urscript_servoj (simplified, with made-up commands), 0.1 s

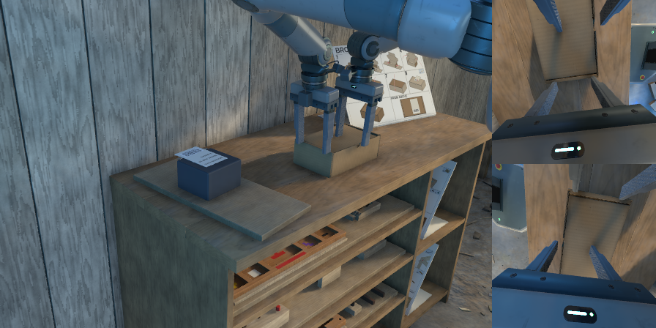R joints 86 20 -105 98 83 -74 -18, 578 -41 85, 2 0 -100, 99 15 2, 81. L joints 99 23 -125 100 94 -53 -8, 591 94 86, 1 -9 -100, -99 -15 0, 84. Torso joints 760. Base. Camera -346 960 583, 75 -52 -41, -56 -83 3
right: servoj([1.5090, 0.3444, -1.8401, 1.7163, 1.4496, -1.2868, -0.3193])
right: rq_move(94)
left: servoj([1.7303, 0.4073, -2.1737, 1.7528, 1.6438, -0.9221, -0.1419])
left: rq_move(87)
set_torso([0.760])
set_base([0.000, 0.000, 0.0000])

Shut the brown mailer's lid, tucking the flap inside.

right: servoj([1.5369, 0.3480, -1.8322, 1.7210, 1.4951, -1.3066, -0.3309])
right: rq_move(95)
left: servoj([1.7559, 0.4139, -2.1700, 1.7659, 1.6614, -0.9434, -0.1437])
left: rq_move(86)
set_torso([0.757])
set_base([0.000, 0.000, -0.0001])
